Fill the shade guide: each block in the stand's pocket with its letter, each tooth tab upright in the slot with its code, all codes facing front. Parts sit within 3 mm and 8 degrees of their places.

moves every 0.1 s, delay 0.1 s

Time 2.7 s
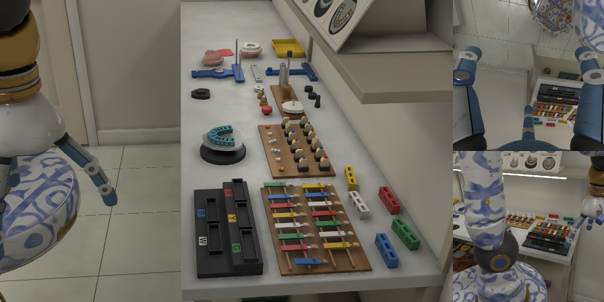C532 R444590364500600500527500596142t500418647i571541647m429541647e388494413

hold
B503500503
B509501510
B518501519
B526502529
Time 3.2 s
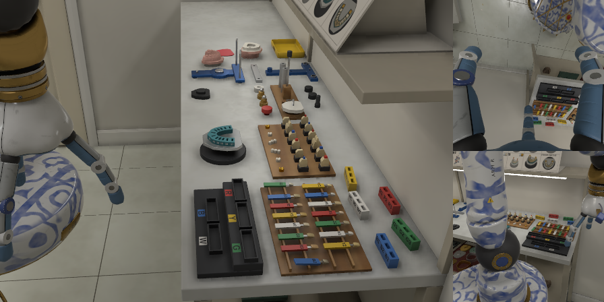C532 R449590365500600500525500597142t500418647i571541647m429541647e392494413

B533503537
B539504543
B543505547
B545505549
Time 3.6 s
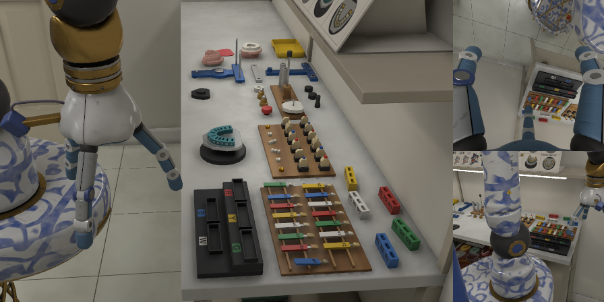C532 R471590372500600500513500599142t500418647i571541647m429541647e408494412

B545505549
B542504547
B538504542
B532503535
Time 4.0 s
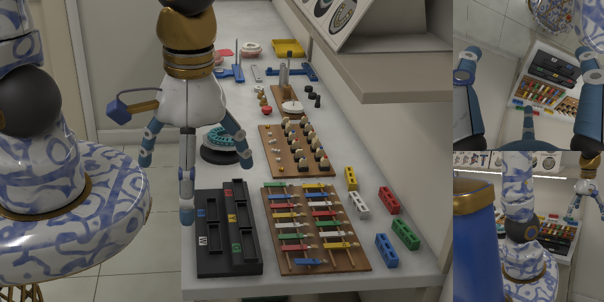C532 R494590383500600500499500600142t500418647i571541647m429541647e426494414

B525502527
B516501517
hold
hold
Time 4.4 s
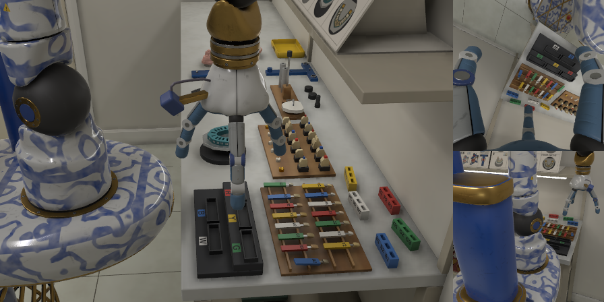C532 R503590389500600500493500600142t500418647i571541647m429541647e434494416

hold
hold
hold
hold
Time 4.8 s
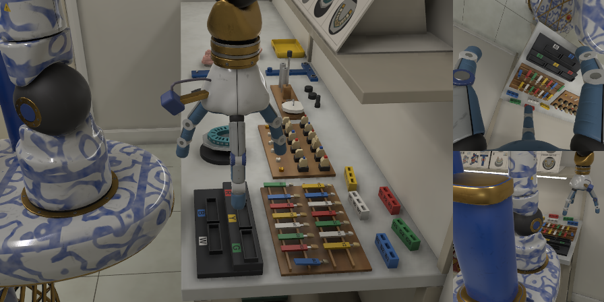C532 R503590388500600500494500600142t500418647i571541647m429541647e434494416

R500494503501506499500t500504500i497498500m503498500e494500497
R501487507502513498500t500509500i492495500m508495500
R500479510504520497500t500512500i490494500m510494500
R500474513505526496500t500510500i491495500m509495500
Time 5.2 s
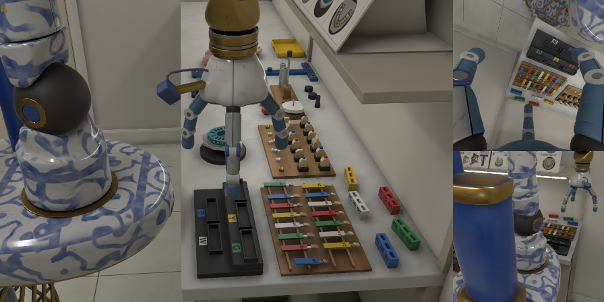C532 R503585391503600503511497599130t500427647i563536647m437536647e429495416

R501469516506532494500t500507500i491495500m509495500
R501465518507535494500t500505500i491495500m509495500
R500463518508537494500t500505500i491495500m509495500
R501463519508537494500t500506500i491495500m509495500
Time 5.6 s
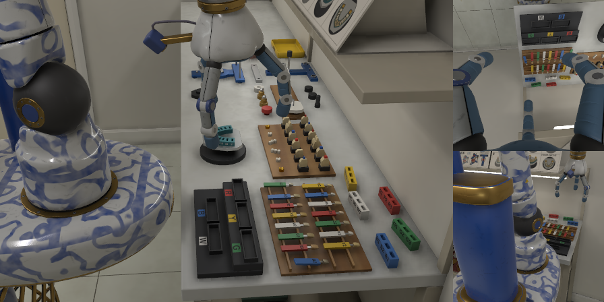C532 R503571398515599508557485581107t500436647i552530647m448530647e419496421

R501464519508537494500t500507500i491495500m509495500
R501464519507537494500t500508500i491495500m510495500e481507519
R501465519507536494500t500508500i490494500m510494500e482507516
R501468518507532494500t500508500i490494500m510494500e484506509
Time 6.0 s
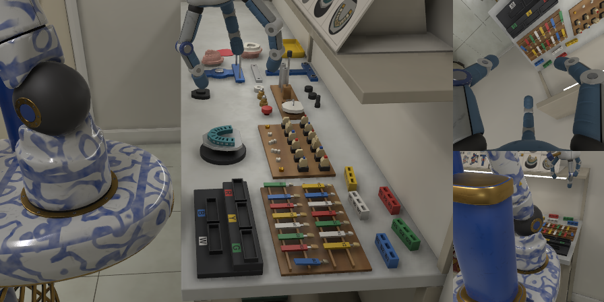C532 R504555407528596506588472538085t500445647i542524647m459524647e409499428

R501473514506527495500t500508500i490494500m510494500e486505501
R501480510505521497500t500508500i489494500m511494500e491503500
R501488506503512498500t500511500i489494500m511494500e496502501
Rt500512499i489494499m511494499
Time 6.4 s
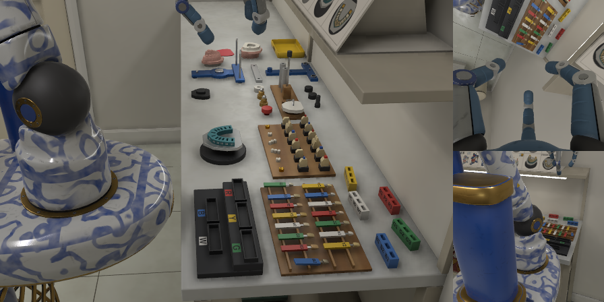C532 R504546411534594502594466507058t500456647i529517647m471517647e405500429

Rt500513499i495497499m505497499
Rt500513500i496497500m504497500
Rt500511500
R500502500t500503499i492495498m508495498
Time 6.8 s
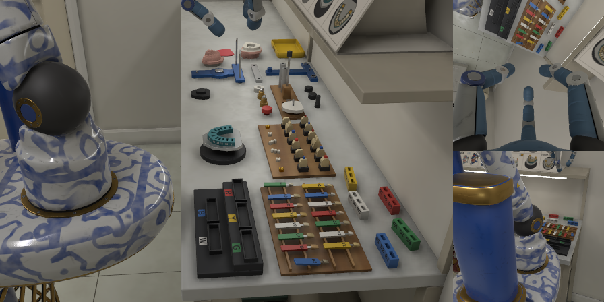C532 R504546411534594502594466507038t500472647i523513647m477513647e405500429

R500505500t500501500i499500500m501500500e500505500
R500509500t500502500e500510500
R500513500e500514500
R500516500e500517500
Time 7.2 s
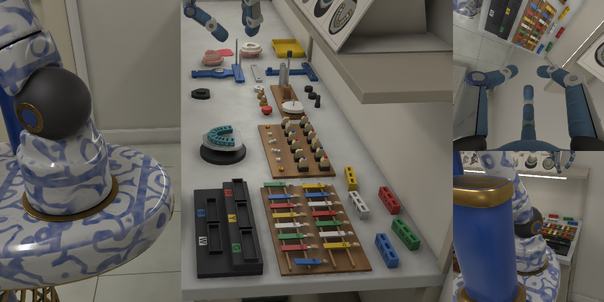C532 R504550411534594502594466507034t500474646i521512647m479512647e405504429

R500520500e500520500
R500523500e499521500
R500526500e499521500
R500524500e499521500
